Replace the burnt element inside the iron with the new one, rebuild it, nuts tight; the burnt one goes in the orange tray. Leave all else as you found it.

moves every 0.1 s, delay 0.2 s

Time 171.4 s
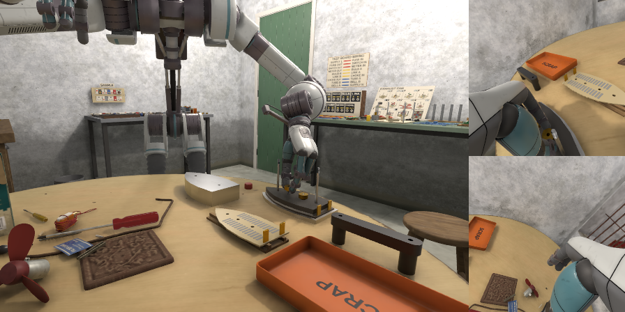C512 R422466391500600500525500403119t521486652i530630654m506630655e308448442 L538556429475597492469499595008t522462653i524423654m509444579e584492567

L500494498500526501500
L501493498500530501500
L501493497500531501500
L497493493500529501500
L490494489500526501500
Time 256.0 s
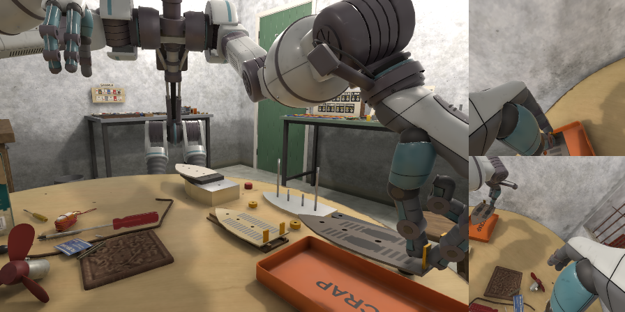C512 R421485391500600501525501403119t521486652i530630654m506630655e308467439 L552537316496600507424492564000t522452653i525434655m509445579e521487445

R500518500499500500500e501522497 L500516499e499527498
R500518500e501522497 L500515499499500500500e498527498
R500515500e501520496 L500513499e497525498
R500509500e501515496 L501508499e497519498
R500503500 L500501499e497509498
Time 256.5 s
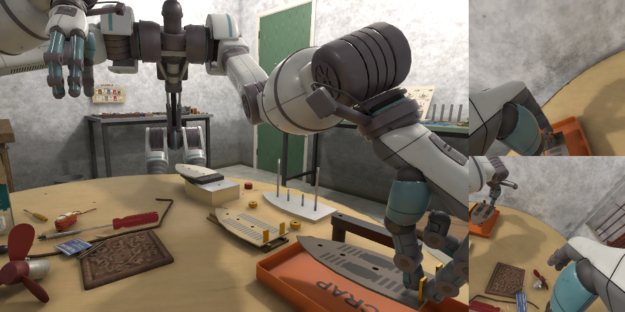C512 R422495391500600500525500403119t521486652i530630654m506630655e308479437 L552547316495600506424493564000t522452653i525434655m509445579e521503444

Le498501499
Lt505485495
hold
hold
L500510500501499500500
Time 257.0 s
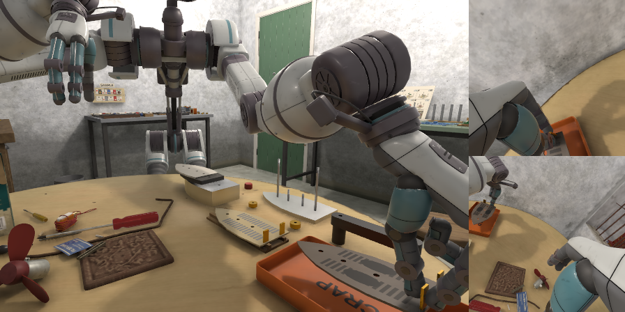C512 R422497391500600500525500403119t521486652i530630654m506630655e309483436 L552548315495600505424493564000t522452653i525434655m509445579e520508443

L500518501501498499500
L501525501502497499500
L501527501502496499500t503488496i501511496
L501524501501496499500t501496499i500504499
L500519501501497499500t500501500i500499500
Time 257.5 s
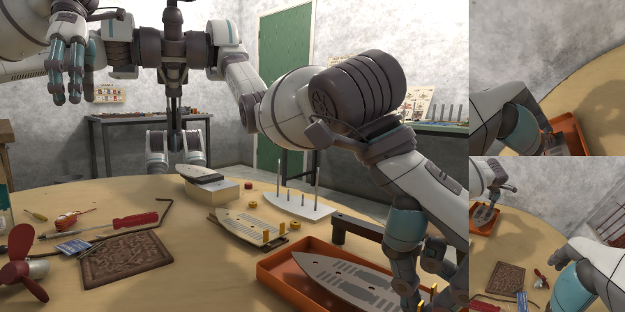C512 R422497391500600500525500403119t521486652i530630654m506630655e309483436 L552555315496600507422493562000t522452653i525434655m509445579e519508443

L501510501
Lt501501500
Li500499500
Lt501503500i500497500
Lt500507500i499492500m500501504
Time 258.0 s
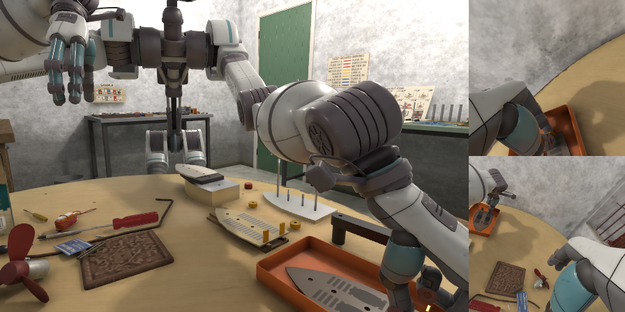C512 R422497391500600500525500403119t521486652i530630654m506630655e309483436 L553563316497600509419493558000t522454653i525432655m509445579e518507442

Lm500501508
Lt499503500i499495500m500502509
Lm500500507
L500499500m500500506
R500495500499500500500e500495501 L500495499m500500503e499493499
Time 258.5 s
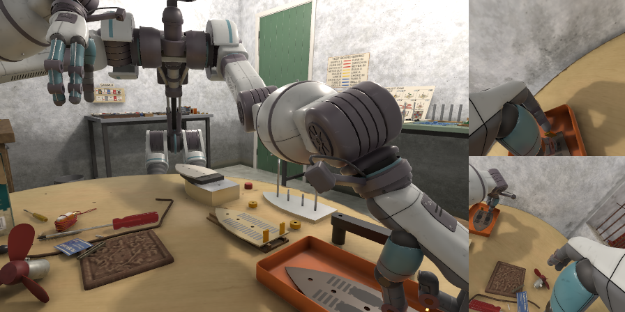C512 R422497391500600500525500403119t521486652i530630654m506630655e309483436 L553563316497600509419493558004t522460653i524424655m509447587e518507442

R500488500e499488501 L500487499m499500503e497485499
R500480500e500480501 L500478498e497477499
R500475501e501478500 L499473500499500500500e497476500
R500472501e501475501 L500470500m500499501e497473500
R500474500499500500500e500474502 L500472499e497469499
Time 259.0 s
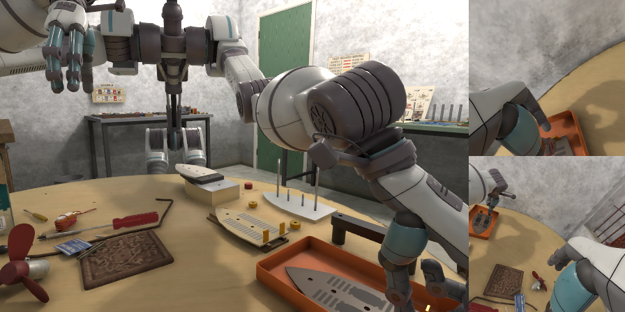C512 R422491391500600499525499403119t521486652i530630654m506630655e309478436 L553556315497600508419493558004t522460653i524424655m508446592e517501442

R500478500e499476503 L500477499e498468499
R500480500e499477503 L500479500e498469499
R500479499e499477504 L501479500e498468500
R500480500e499477504 L500480500e498465499
R500480500e499477505 L500480500e498463499
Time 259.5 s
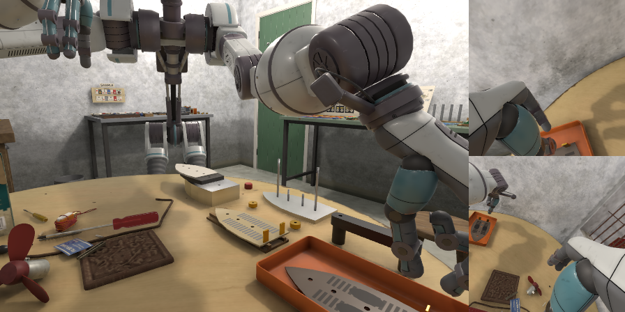C512 R422477391500600498525499403119t521486652i530630654m506630655e309465437 L553541315497600507419493558004t522460653i524424655m508445593e515485441

R500481500e499477505 L500481500e497459498
R500483500e499477506 L500475499499500500500e497457499
R500486500e499477507 L500463496498500500500e498452499
R500491500501500500500e498480509 L501461495497500499500e497440497
R500500501e499490507 L501478497e497458497
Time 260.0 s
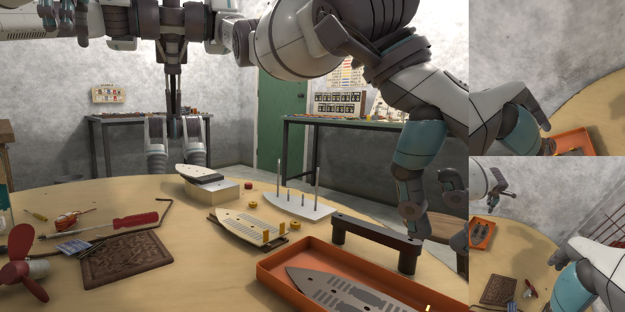C512 R422467391500600498525499403119t521486652i530630654m506630655e308452439 L553528314497600507419494558004t522460653i524424655m508445593e514464441

R500504500501500500500 Le499487499
Le500506500
Le500502500
R500496500 Le500498500
L499499502e500500501
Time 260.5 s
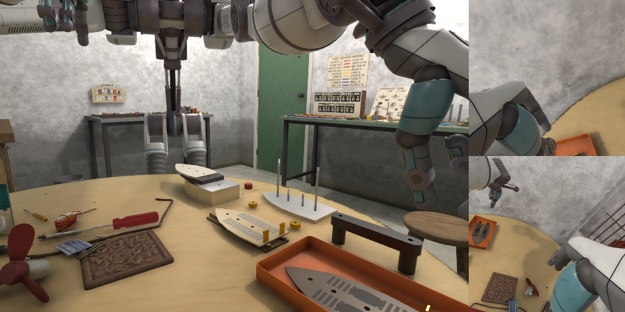C512 R422467391500600500525500403119t521486652i530630654m506630655e308448442 L553521313498600505419496558004t522459653i524424655m508445593e513448440

hold
Lt500502500i499498500
L498502502500503500500t500505500i499495500
L496504507500506500500t500508500i499492500
L495506512500507500500t500511500i499490499
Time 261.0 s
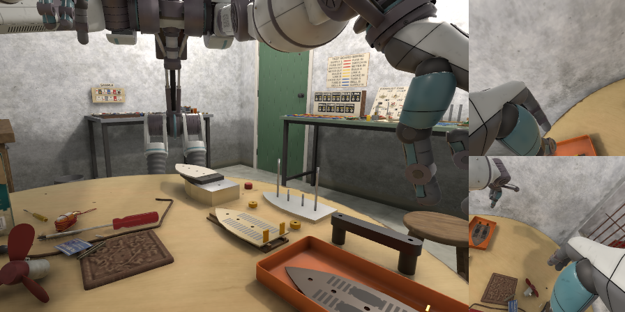C512 R421466391500600500525500403119t521486652i530630654m506630655e308447442 L553520313498600504419496559006t521460653i524423655m508445593e513448440

L492503515499510501500t500511500i499489499
L487506521499514501500t500512500i498488500
L484511527500517501500t500512500i499488500
L481512532500521501500t500511500i499490500
L479513537500525501500e518550544
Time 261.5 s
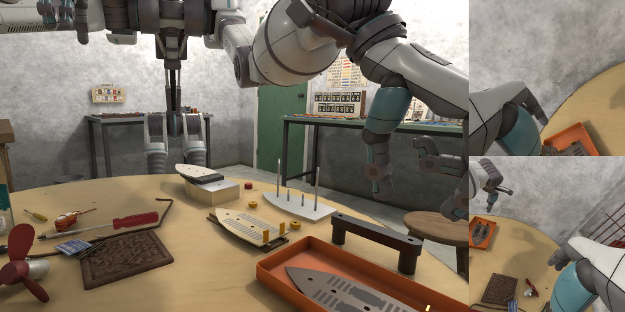C512 R422466391500600500525500403119t521486652i530630654m506630655e308447442 L548523322499600504433496574029t521476653i522408655m508445593e515477452

L476516541500527501500e537542549
L475515541499528501500e548529549
L475516542500529502500e542522546
L474516542501529503500e529520541
L473518542501528503500
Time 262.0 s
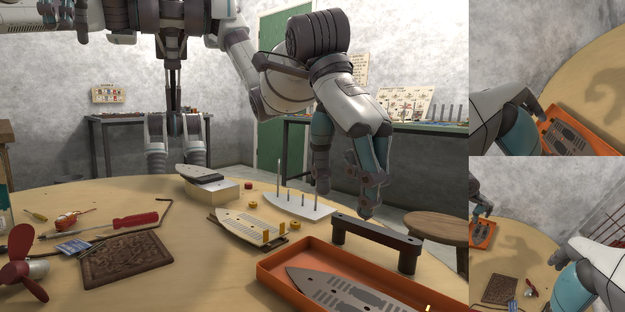C512 R422466391500600500525500403119t521486652i530630654m506630655e308447442 L536531342502600502474498597042t521485653i521400654m508445593e528502476

L474516541500528503500
L475515541500528503500
L476516541500528502500
L476517541500528502500
L476516541501528502500
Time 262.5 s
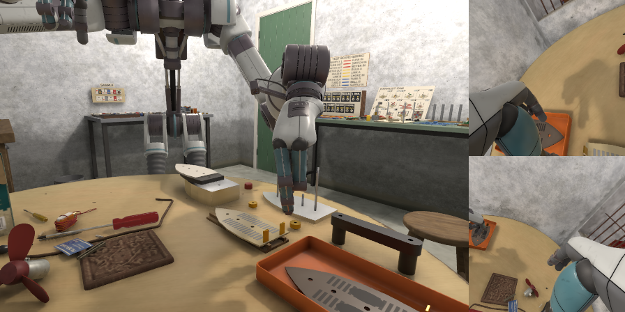C512 R421466391500600500525500403119t521486652i530630654m506630655e308447442 L521539365501600501527499596042t521485653i521400654m508445593e540512497

L476515539501527502500
L477515537501526502500
L482512530501521502500
L487508521501515501500
L493505511501508501500
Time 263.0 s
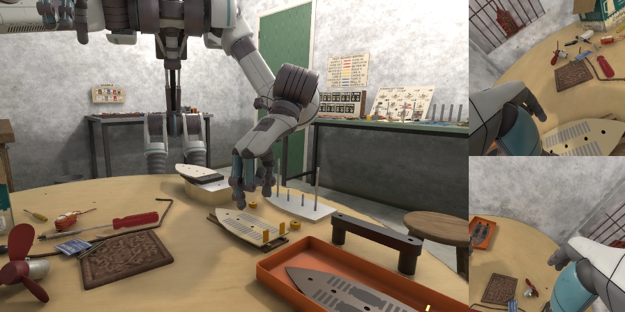C512 R422466391500600500525500403119t521486652i530630654m506630655e308447442 L509548386501600500570500572042t521485653i521400654m508445593e547515511

L498503504501503501500
hold
hold
hold
Lt500502501i500497501m500500502
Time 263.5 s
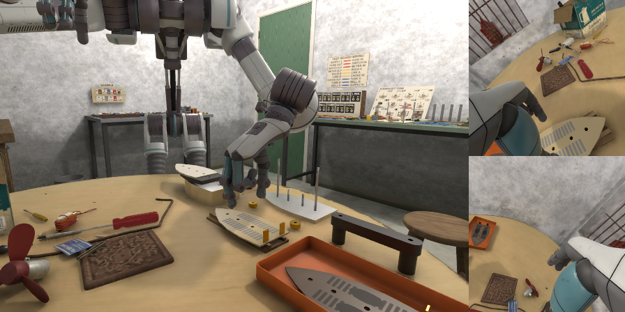C512 R422466391500600500525500403119t521486652i530630654m506630655e308447442 L506549390500600500577500564042t521485653i521400654m508445593e549515513

Lt500509501i502489501m499498518
Lt500519501i505479501m498478545
Lt500524499i506477499m498441556
Lt500520498i507485499m498430541
Li504491498m499452516
Lm500475501
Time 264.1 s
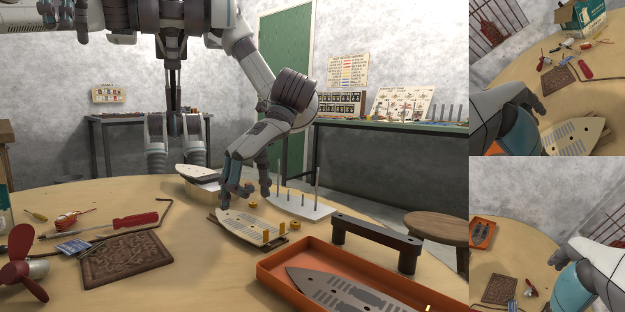C512 R422466391500600500525500403119t521486652i530630654m506630655e308447442 L506549390500600500577500564081t521503654i526379655m506425639e549515513

Lm500490499
hold
hold
hold
L500508500t500493502i500502501m500503500
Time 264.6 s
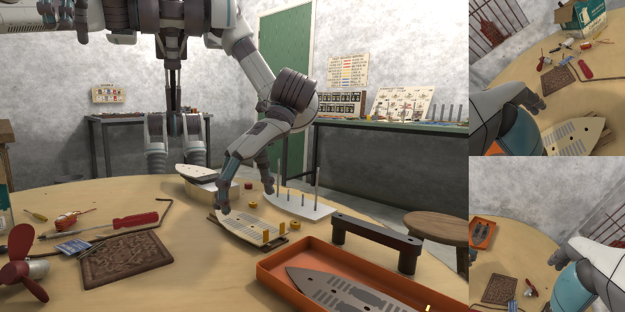C512 R422466391500600500525500403119t521486652i530630654m506630655e308447442 L506549390500600500577500564119t521513652i530370654m506370654e549515513

L499517499500501500500i500505501m500505500
L499526499t500494501m500506500
L500529499t500496500i500505500m500506500
L500526500t500496500i500505500m500506500
L500518500t500496500i500505500m500506500
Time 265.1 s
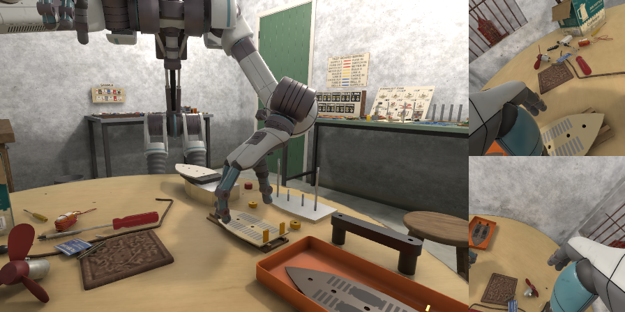C512 R422466391500600500525500403119t521486652i530630654m506630655e308447442 L506556390500600500577500563112t521507653i529375655m506374654e547516513

L500509501t500495500i500505500m500506500
L500503501t500496500i500505500m500505500
Lt500496500i501505500m500505500
Lt500495500i501505500m500505500
Lt500501500i500505500m500501500
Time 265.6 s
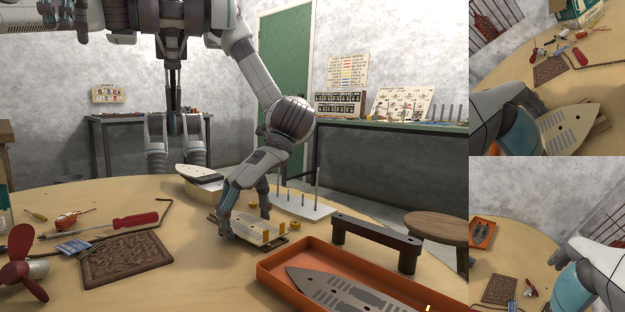C512 R422466391500600500525500403119t521486652i530630654m506630655e308447442 L506564390500600500577500563097t522501653i529383655m506383654e546518514

Lt500496500i500502500m500501500
Lt500491501i500503501m500502500
Lt500485501i500505501m500504500
L500498500t500487501i500507501
L500490500i500508500m500505500
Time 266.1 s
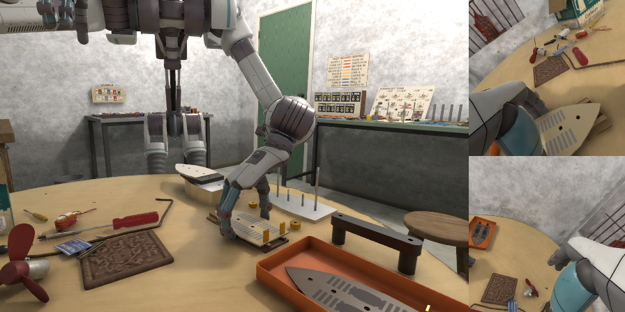C512 R422466391500600500525500403119t521486652i530630654m506630655e308447442 L506564390500600500577500563094t522500653i530386655m506385654e546518514

L501479500
L503467502
L506460506
L512459511500499500500
L519463517e517494512
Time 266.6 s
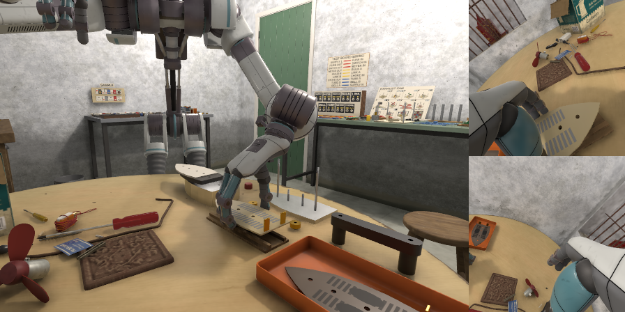C512 R422466391500600500525500403119t521486652i530630654m506630655e308447442 L506556391500600500577500563092t522498653i530387655m506385654e548516514

L527469526
L532476532500499500500
L535484534
L534489532501499501500
L527493525501499501500
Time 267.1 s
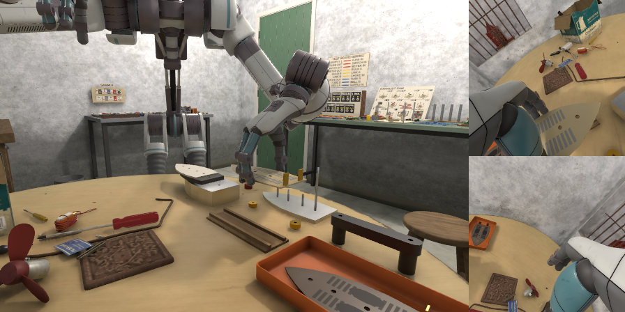C512 R421466391500600500525500403119t521486652i530630654m506630655e308447442 L518538402500600499576500565092t522498653i530387654m506385654e559512523

L518496517501499500500
L508499508
hold
L500500500
hold
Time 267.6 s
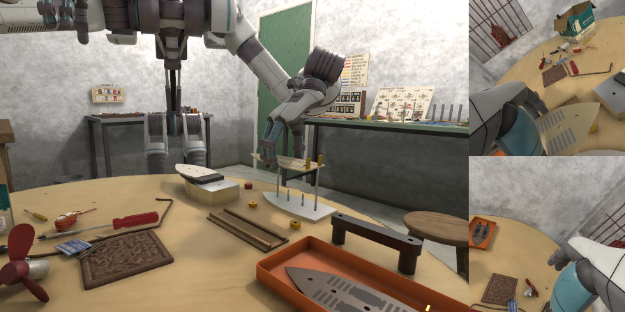C512 R422466391500600500525500403119t521486652i530630654m506630655e308447442 L530534413500600499575501566092t522498653i530387654m506385654e567509535

hold
L506500506500501500500
L513500512
L521500519500502500500
L524500523500503500500e510493523
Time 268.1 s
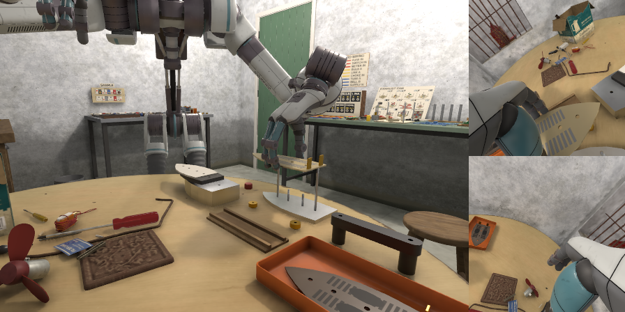C512 R421466391500600500525500403119t521486652i530630654m506630655e308447442 L532534415500600500576500565092t522498653i530387654m506385654e568508536

L520503519
L512506512500501500500
L505505505501501500500
hold
Lt501488501i499507501
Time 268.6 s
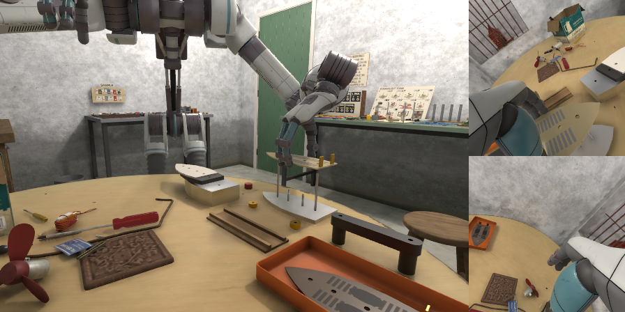C512 R422466391500600500525500403119t521486652i530630654m506630655e308447442 L542536424500600499578501563092t522498653i530387654m506385654e572506546

hold
hold
L500502501
L500505500
L500506500
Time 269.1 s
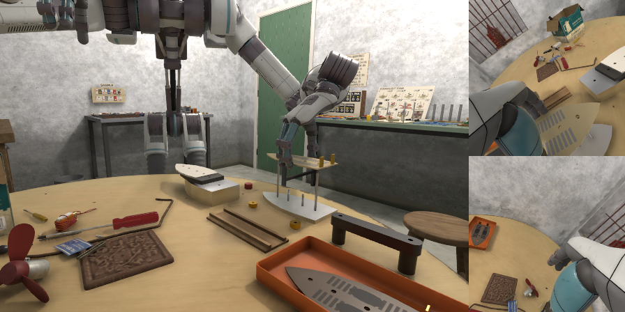C512 R422466391500600500525500403119t521486652i530630654m506630655e308447442 L542536424500600500578500562092t522498654i529386655m506385654e573505546

L500505500
L500505500
L500505500
hold
hold
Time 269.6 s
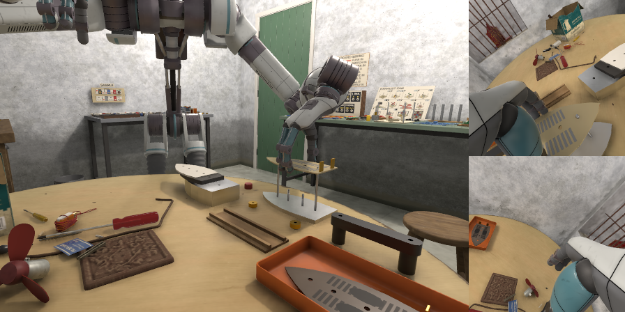C512 R422466391500600500525500403119t521486652i530630654m506630655e308447442 L542539424500600500578500563092t522498654i529386655m506385654e572506547

hold
L500507501
L500516501
L499525500
L500529500
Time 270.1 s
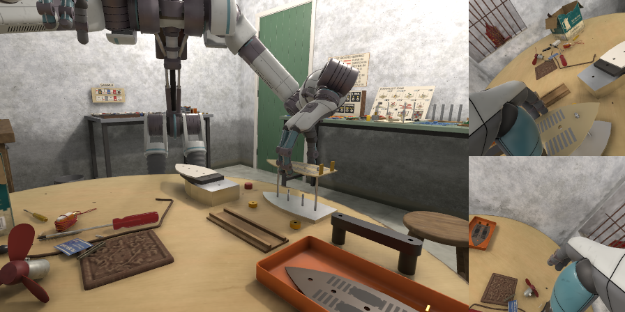C512 R422466391500600500525500403119t521486652i530630654m506630655e308447442 L542541424500600500578500562092t522498654i529386655m506385654e572506547

L500531501
L501530501499500500500
L500526500
L500521500t500491500i500506500m501504500
L500516501t500497500i500502500m500501500
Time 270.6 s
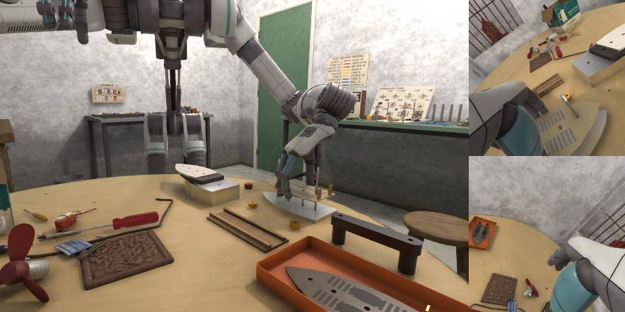C512 R422466391500600500525500403119t521486652i530630654m506630655e308447442 L542557424499600500578501562092t522498654i529386655m506385654e568510549

L500512501t500501500i500499500m500499500
L500506500
Lt500501500i500499500m500499500
Li500499500m500499500
Lt500503500i500497500m500496500
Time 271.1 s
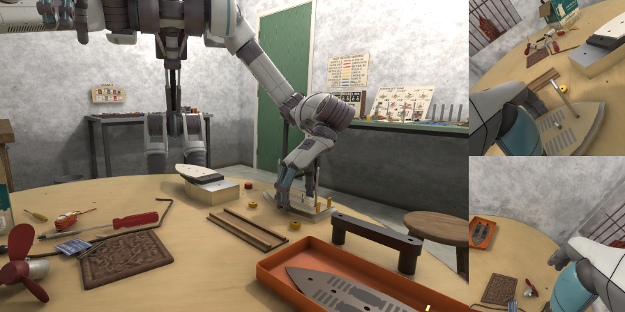C512 R422466391500600500525500403119t521486652i530630654m506630655e308447442 L542564424499600500578501562095t522500653i529385655m506384654e566512550

Lt500506500i500494500m500494500
hold
hold
L500490500m501500500
L500477500m500501500e504497499
